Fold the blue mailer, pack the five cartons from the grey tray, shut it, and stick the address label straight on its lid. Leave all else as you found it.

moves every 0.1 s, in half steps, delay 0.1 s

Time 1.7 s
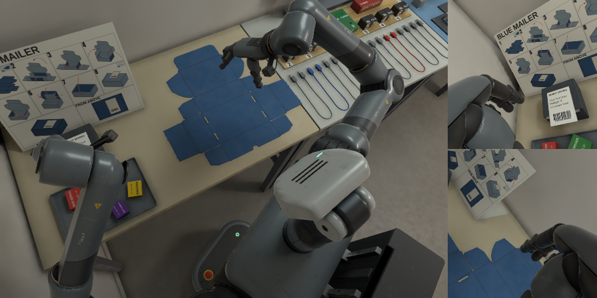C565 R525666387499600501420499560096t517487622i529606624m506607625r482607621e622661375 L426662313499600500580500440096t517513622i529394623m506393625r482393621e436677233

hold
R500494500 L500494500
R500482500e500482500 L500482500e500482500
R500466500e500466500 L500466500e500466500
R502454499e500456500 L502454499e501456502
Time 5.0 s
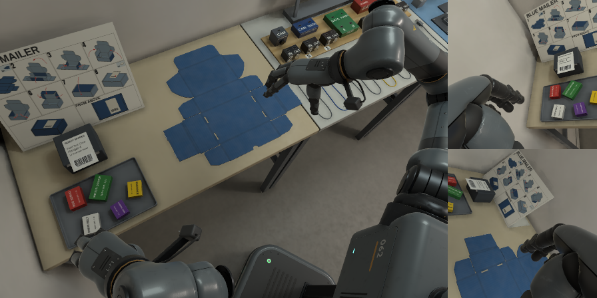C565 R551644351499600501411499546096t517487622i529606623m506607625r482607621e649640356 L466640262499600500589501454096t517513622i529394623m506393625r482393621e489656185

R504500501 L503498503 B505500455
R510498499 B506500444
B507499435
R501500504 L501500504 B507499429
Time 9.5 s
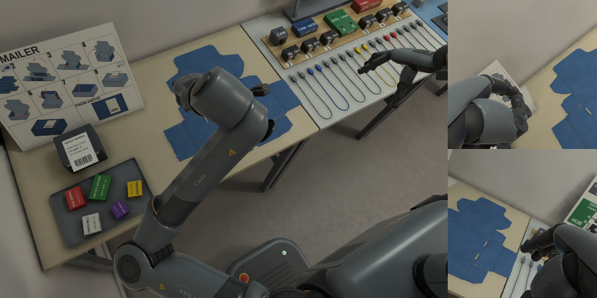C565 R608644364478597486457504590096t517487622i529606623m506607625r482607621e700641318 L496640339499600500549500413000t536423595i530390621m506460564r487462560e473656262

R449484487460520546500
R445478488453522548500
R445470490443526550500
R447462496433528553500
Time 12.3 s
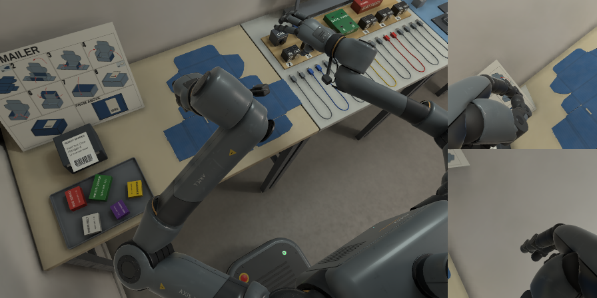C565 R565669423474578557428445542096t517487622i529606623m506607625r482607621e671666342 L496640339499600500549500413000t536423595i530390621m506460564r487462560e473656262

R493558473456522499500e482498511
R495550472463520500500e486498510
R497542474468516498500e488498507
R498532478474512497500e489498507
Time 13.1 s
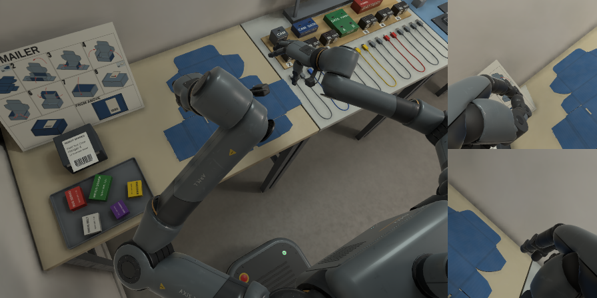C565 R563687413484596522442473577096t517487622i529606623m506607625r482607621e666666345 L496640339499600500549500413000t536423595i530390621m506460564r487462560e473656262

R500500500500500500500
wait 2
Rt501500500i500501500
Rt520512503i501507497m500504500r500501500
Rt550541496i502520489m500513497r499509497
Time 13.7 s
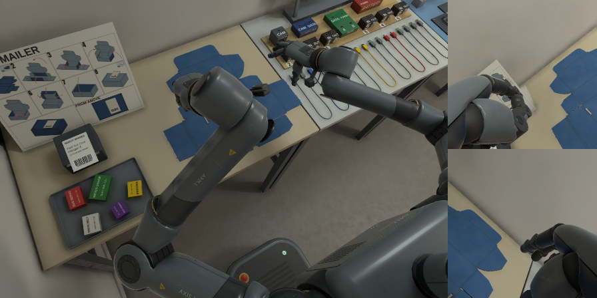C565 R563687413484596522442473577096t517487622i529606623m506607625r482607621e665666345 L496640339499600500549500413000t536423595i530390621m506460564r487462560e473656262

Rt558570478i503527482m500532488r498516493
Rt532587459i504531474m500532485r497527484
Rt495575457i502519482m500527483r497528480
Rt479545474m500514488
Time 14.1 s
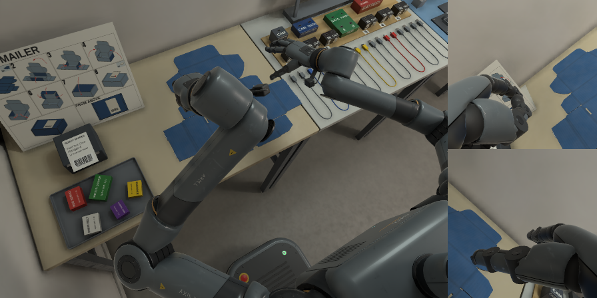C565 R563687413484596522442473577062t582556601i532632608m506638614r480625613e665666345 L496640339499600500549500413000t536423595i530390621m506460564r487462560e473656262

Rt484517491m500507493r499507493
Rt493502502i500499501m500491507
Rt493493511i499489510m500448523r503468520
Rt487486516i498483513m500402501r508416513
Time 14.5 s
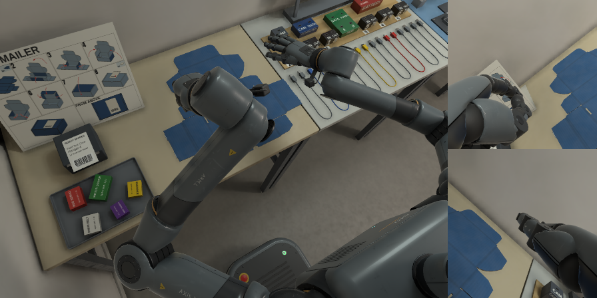C565 R563687413484596522442473577028t563599577i533638602m506649605r478643598e665666345 L496640339499600500549500413000t536423595i530390621m506460564r487462560e473656262

Rt478482514i498481513m500407452r508400471
Rt480484510i498486508r505434443
Rt487494500
Rt494496501i500498500
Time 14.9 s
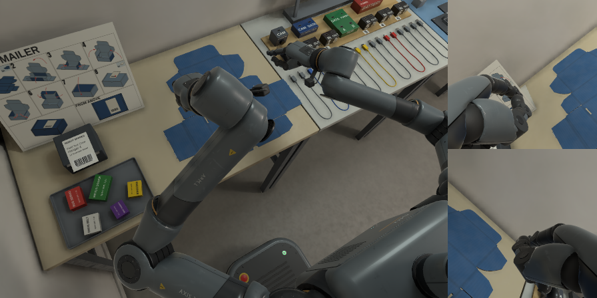C565 R563687412484596522442473577000t542581594i530613620m506540577r487538581e665666345 L496640339499600500549500413000t536423595i530390621m506460564r487462560e473656262

Rt497499499m500500494r500500494
R500504500m500501495r500501495 L499508504
R498518507t499499500 L498542523503502503500e486492471
R493534512i500503498r500501498 L495578543506502507500e476486450
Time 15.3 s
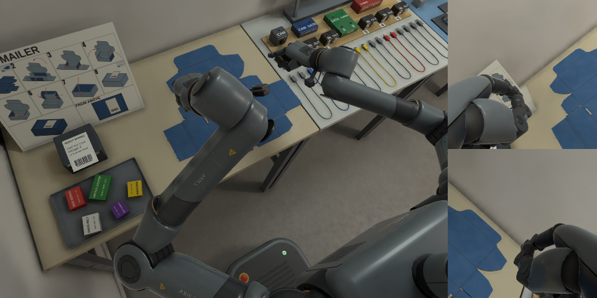C565 R563687413484596522442473577000t535578594i529607623m506540566r487536561e665666345 L496641339499600500549500413000t536423595i530390621m506460564r487462560e473656262

R492540515 L491594550508502506500e488506462
R491542513 L489598553510504506500e503530479
R492542515 L492596554510504506500
R493540514 L494596553510504506500e517548495
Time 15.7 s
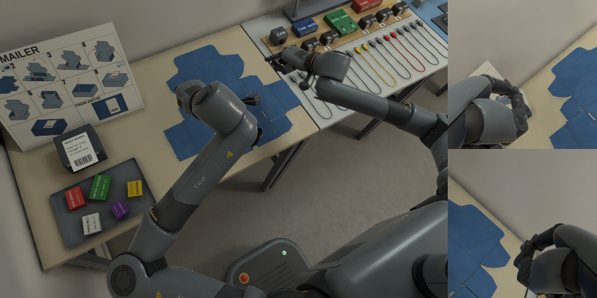C565 R561695415485596521441474577000t535577594i529607623m506540565r487537559e663669345 L494659350494600505547507412000t536423595i530390621m506460564r487462560e471657255

R493540512 L493596552510504506500e522552498
R493542512 L493596552510504506500e520546499
R492540515 L491594552509506504500
R492540515 L489596553511506503500
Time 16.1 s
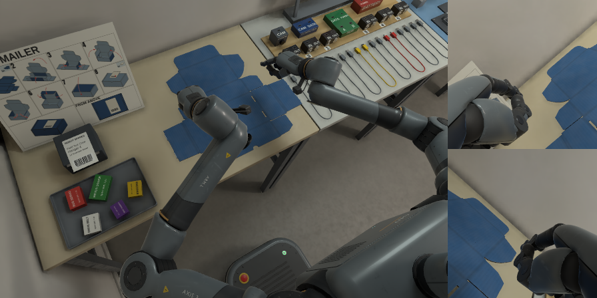C565 R560704418485596521442474577000t535577594i529606623m506540565r487537559e660673344 L492680361490599511544514411000t536423595i530390621m506460564r487462560e475666255

R493540512 L489596553511506503500
R493540512 L489596551511506501500
R493540514 L487596551511506501500
R492540515 L484598550509506502500e527526516
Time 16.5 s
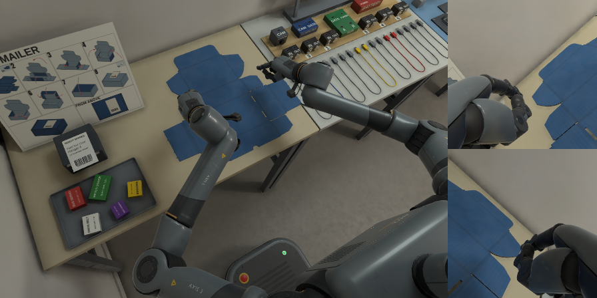C565 R558713422485596521441474577000t535577594i529606623m506540565r487537559e656676344 L489700373489598517540520410000t536423595i530390621m506460564r487462560e480674256

R492540515 L484596550508508500500e528522519
R492536510 L485586543510508499500e528522521
R497520505 L490552525
hold
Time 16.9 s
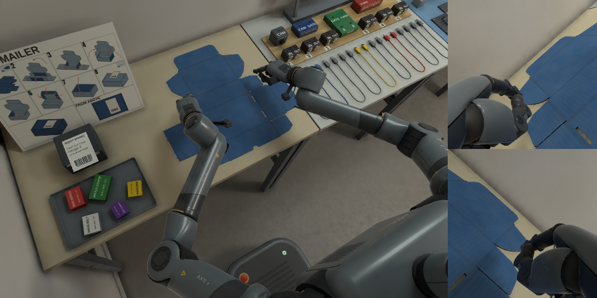C565 R556722425485597521441474577000t535577594i529606623m506540565r487537559e651679343 L486720384490597523535525410000t536423595i530390621m506460564r487462560e486679261

L502498499
R502500499
hold
R498508501 L499506502
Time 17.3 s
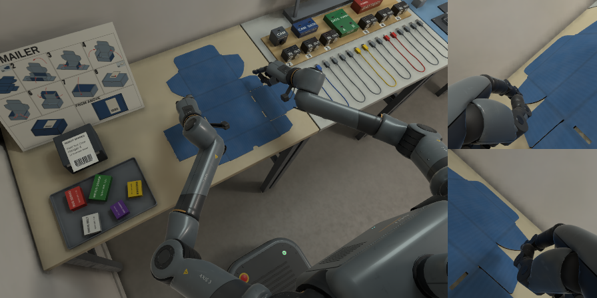C565 R556722425484596522442473577000t535577594i529606623m506540565r487537559e651679343 L485722385490596525534526410000t536423595i530390621m506460564r487462560e487680261

R498532501501498502500 L499520502
R498554499 L498532501
R498550499 L498538501
R500532500 L496540501
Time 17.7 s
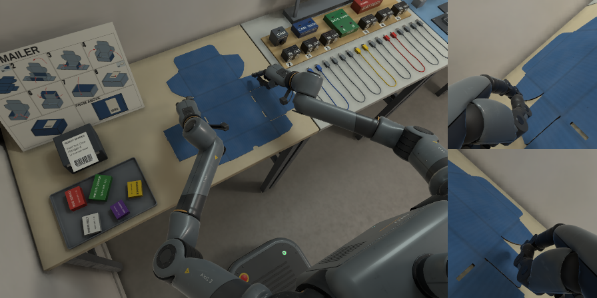C565 R556729425484596521441473576000t535577594i529606623m506540565r487537559e650681342 L485726385490596525535526410000t536423595i530390621m506460564r487462560e488681262

R500520500 L498534501
R500514500 L500526500
L502518499
L500514500
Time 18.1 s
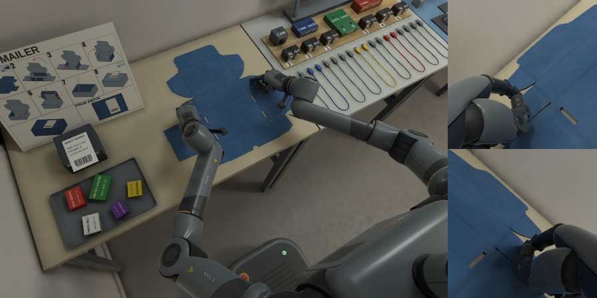C565 R555734425483596522441473576000t535577594i529607623m506540565r487537559e648683340 L485733386490596525534526410000t536423595i530390621m506460564r487462560e491683262

R500502500498500501500i500503498
R500502500i500504497
Ri500504497
Ri501504496
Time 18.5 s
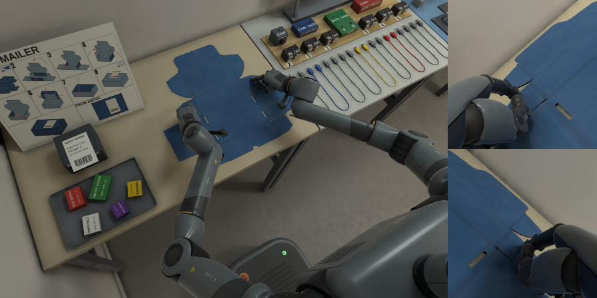C565 R555734425483596521441473576000t535577594i529607623m506540565r487537559e648683340 L485735386490596525534527410000t536423595i530390620m506460564r487462560e492684262

hold
Ri501504495
Ri500501499 L499502498
R498500501i500498502 L498502499
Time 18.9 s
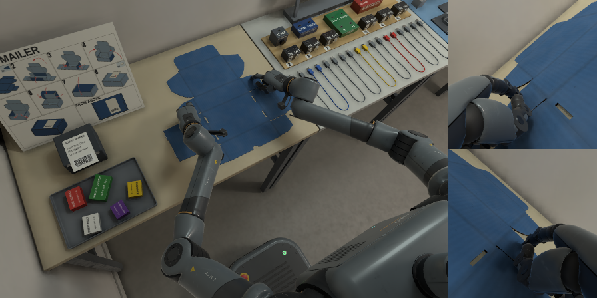C565 R556734425483596521441473576000t535577594i530611619m506540565r487537559e648683340 L485735386490596525534527410000t536423595i530390620m506460564r487462560e492684262

Ri500498502
hold
hold
R500504500 L500506500
R500508500 L500510500
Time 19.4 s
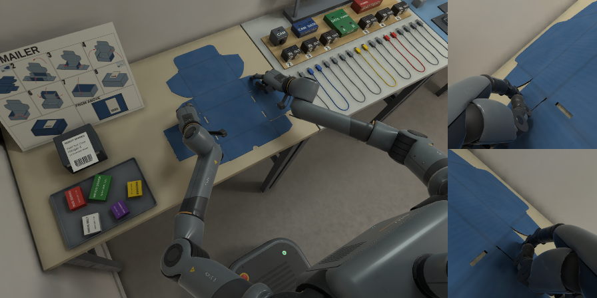C565 R555735425483596521441473576000t535577594i530610620m506540565r487537559e647683340 L485735385490596525534527410000t536423595i530390620m506460564r487462560e492684262

R500508500 Li500501501
L500508500i500502501
Ri500499501
Ri500498501
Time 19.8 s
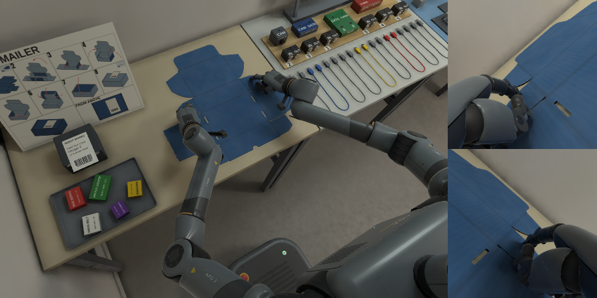C565 R555735425483596521441473576000t535577594i530611620m506540565r487537559e647684340 L485736385490596526534528410000t536423595i530388620m506460564r487462560e492684262

Li500503501
R501508502
R501512502 Li500504502
R500512500i500497501
Ri500496502
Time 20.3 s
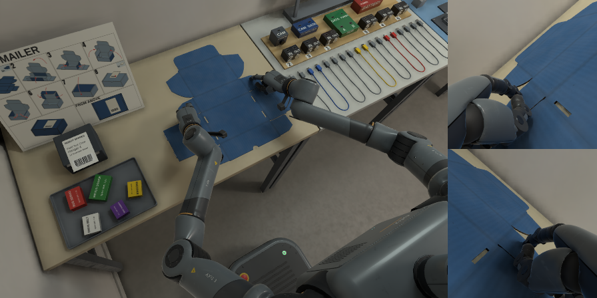C565 R555735425482596522441472576000t535577594i530612620m506540565r487537559e647684340 L485736385490596526534528410000t536423595i530388620m506460564r487462560e492685262

R499510502
Ri499495502
R499510498i499495502 L501508498
R507506480i499494502 L506506478
R514502459497498497500 L515504455498498499500i500504501
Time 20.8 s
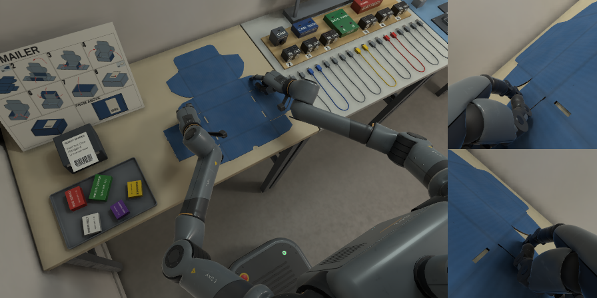C565 R555736425482596522442471576000t535577594i530612620m506540565r487537559e647685339 L485736385490596526534528410000t536423595i530388620m506460564r487462560e492685262

R519500447i499493503e545502484 L519502441498496499500e482510449
R520500445499496498500i499493503 L521502439i499506502
R519502447 L519502441i499506502
R517504448498498499500 L520504443498498499500
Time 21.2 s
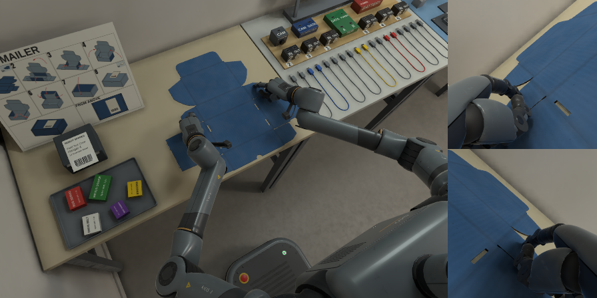C565 R559735415482596522440472575000t535577594i529610621m506540565r487537559e656686335 L488736374490596526536528411000t536423595i530389620m506460564r487462560e489687251

R519504445498498499500 L520504443i499505502
R518504443498496499500i500497501 L519504441498496501500
R519504445 L521504440
R519504445 L521504440498498499500e495498452
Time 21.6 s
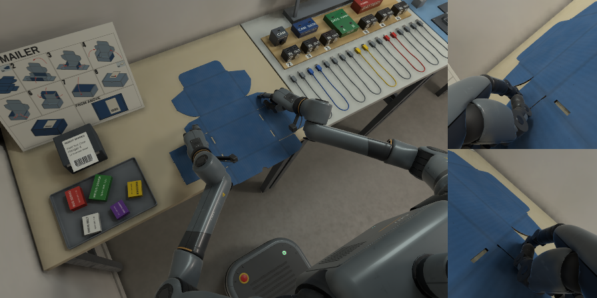C565 R563735403481596521439472574000t535577594i529609621m506540565r487537559e664688329 L493736362489596525537528411000t536423595i530390621m506460564r487462560e488689240

R517504448499498498500 L519504441498498499500e493496452
R517504454i500497501 L518504443
R513504465i500497500 L516504459i500504501
R509504479498498499500 L512504476
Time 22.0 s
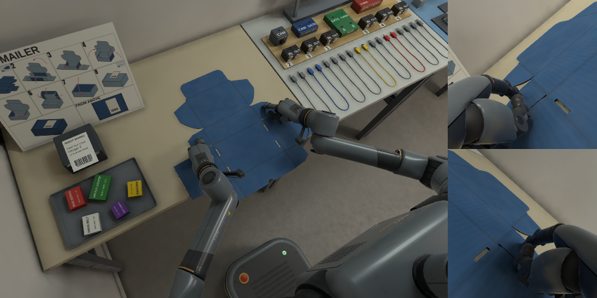C565 R566735393481596521438472573000t535577594i529610621m506540565r487537559e670689323 L497736349489596525539528412000t536423595i529390621m506460564r487462560e488690229

R506504492 L505504488
Ri500496501
hold
hold
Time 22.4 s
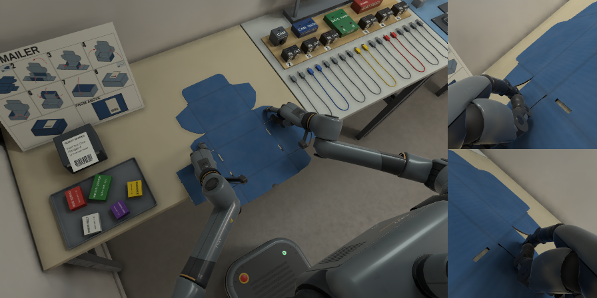C565 R568735390481596521437472573000t535577594i530610620m506540565r487537559e672688321 L498736346489596525539527412000t536423595i529391621m506460564r487462560e488690226

R500482500i499495502 L500496500
R501462502498502499500 L500488500i500503501
R497462511486508502500i500501501e501476529 L500484500
R494476516474514505500i500504499e490480534 L502480499i500499500
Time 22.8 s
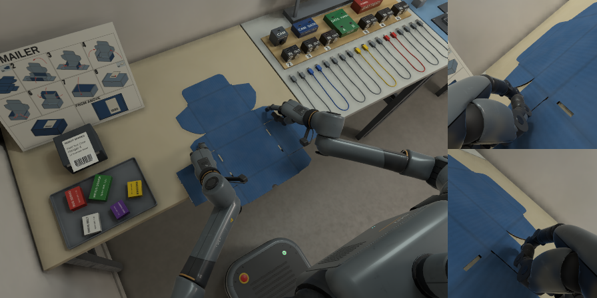C565 R568730390482596519438474574000t535577594i529605622m506540565r487537559e673687322 L498734346489596524539527412000t536423595i529393622m506460564r487462560e488689226

R493482519471518508500i500504499e485484531 L502482499498498501500i500497499
R493484519469518508500e484488527 L506484498
R494486518469518506500 L516488491498498501500
R494486518469518506500 L525492485496498501500i500499500
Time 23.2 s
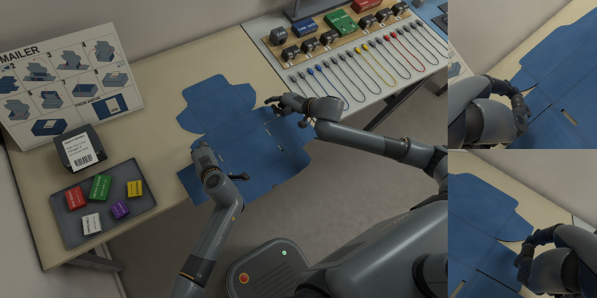C565 R566727393477597499450489586000t535577594i530610621m506540565r487537559e670683329 L499731346489597523540526412000t536423595i529391621m506460564r487462560e487688226

R493484519469518508500 L529492484494498500500
R492486517469518508500 L531494483494498500500
R493488519469518508500 L531496483494498502500
R493486519471518508500 L531496483494500502500
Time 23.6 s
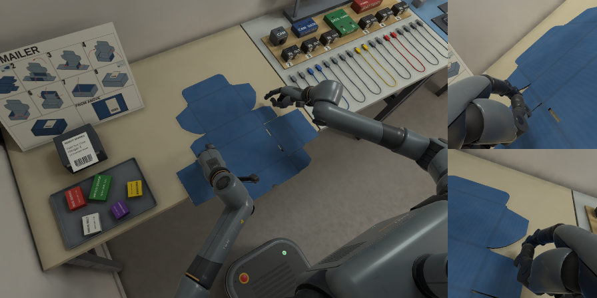C565 R564724396470593480462507592000t535577594i530610621m506540565r487537559e666682334 L506729342488597519541523412000t536423595i530390621m506460564r487462560e488690226

R492486517471518508500 L531494485496500501500e503502503
R494488516469518508500 L531496485496500501500
R492488517469518508500 L531496485
R492488517471518508500 L531498485496498499500
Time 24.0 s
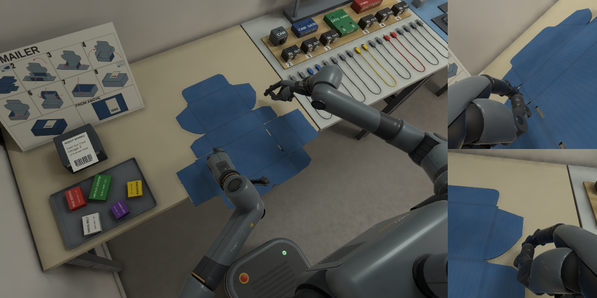C565 R563721400461585464473527593000t535577594i530610621m506540565r487537559e661681337 L512728338487598517541520411000t536423595i530390621m506460564r487462560e490691226

R492490517471518508500 L532498487
R492490517472518510500 L532498487498500501500
R490490515470518510500 L534500487
R492490515469518508500 L534502487500502500500
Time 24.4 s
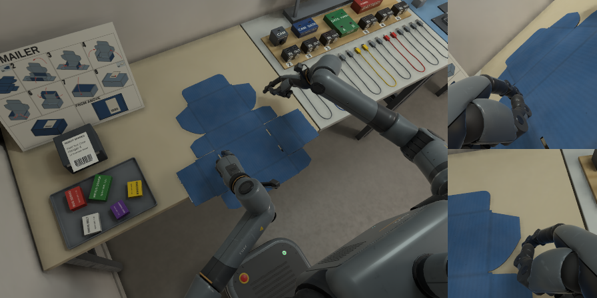C565 R560718403449572452483546587000t535577594i530610621m506540565r487537559e656681340 L520728336487598515541519411000t536423595i530390621m506460564r487462560e492693227

R492492515471518508500 L532500489
R492492517472518510500 L532500489500502500500
R494492516470518510500 L532500489500502500500
R493494514470518510500 L534500489502504499500e506506500
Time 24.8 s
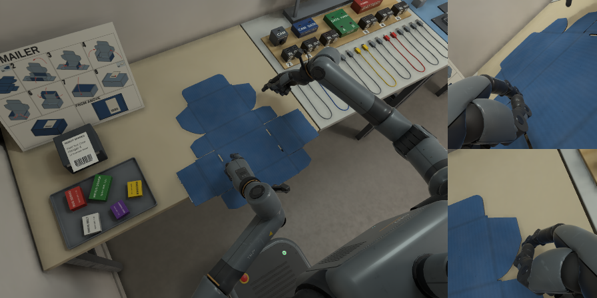C565 R558716406438556445490564576000t535577594i530610621m506540565r487537559e650680342 L527728333487598515540519410000t536423595i530390621m506460564r487462560e495695227

R493494514472518510500 L534502489502504499500e506504498
R492494515472518510500 L532502487504504499500e508504498
R494496516470518510500 L534502487504504499500
R496496516470518510500 L534502487504504499500
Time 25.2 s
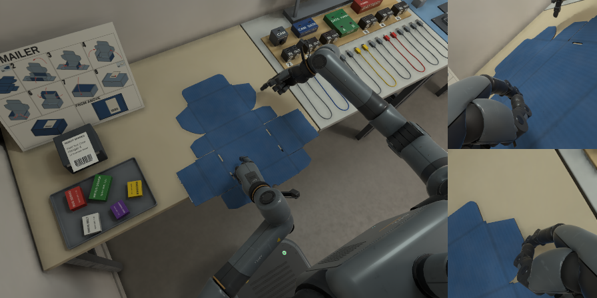C565 R556714409427538443494579561000t535577594i530610621m506540565r487537559e645680344 L534729331488598518538521410000t536423595i530390621m506460564r487462560e497696226

R498498515472518512500 L532502487504504499500
R500498516472518512500 L532502487506504498500
R504500515470516512500 L534502487506504500500
R509500518471516514500 L533502485506504500500
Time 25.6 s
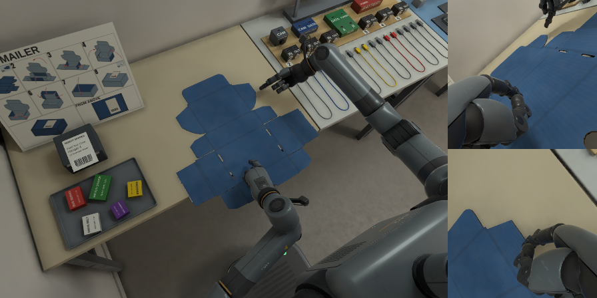C565 R555713412417518447493590542000t535577594i530610621m506540565r487537559e641679345 L541729328489597522535524410000t536423595i530390621m506460564r487462560e499698225

R520504521471514514500 L532502487506504498500
R527508524473512514500 L530502488506506498500
R519506516484508509500 L518500491
R505502505495504503500
